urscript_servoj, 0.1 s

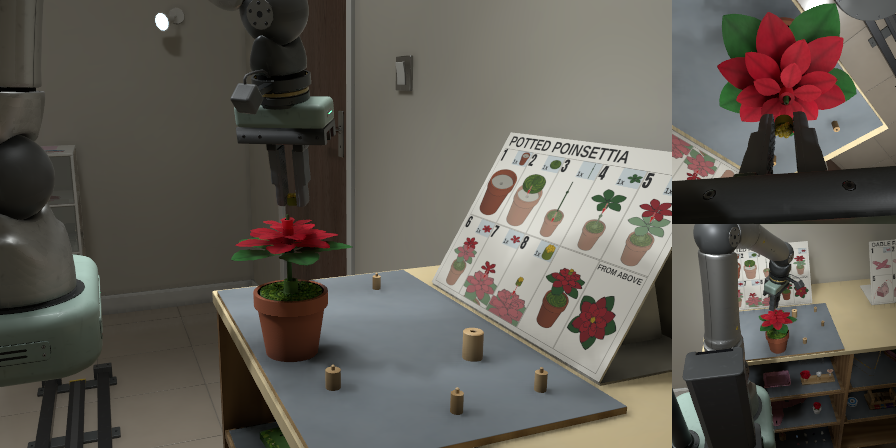R joints 27 3 -6 123 15 55 -95, 381 -164 1036, 12 17 -98, -80 60 0, 15. Torso joints 506. Base. Camera 154 -940 1178, 34 92 -22, 94 -35 -1
servoj([0.4644, 0.0525, -0.1094, 2.1398, 0.2629, 0.9517, -1.6581])
rq_move(220)
set_torso([0.506])
set_base([0.000, 0.000, 0.0000])

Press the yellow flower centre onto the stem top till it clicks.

servoj([0.4679, 0.0484, -0.1124, 2.1445, 0.2624, 0.9524, -1.6646])
rq_move(255)
